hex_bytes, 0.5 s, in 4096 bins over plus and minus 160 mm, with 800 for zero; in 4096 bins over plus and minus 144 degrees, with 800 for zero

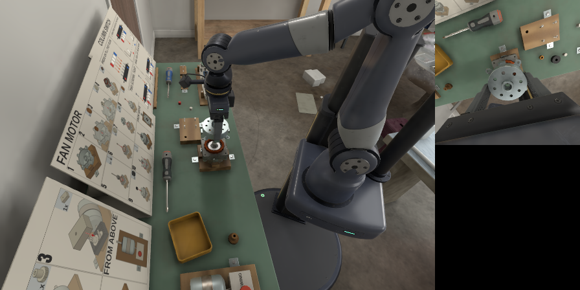R 19 492 517, 0 100 0, -14 0 99, 77. Base. Camera 652, 4 75 67, 100 -5 0

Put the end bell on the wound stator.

8068088A1800800800622800800800
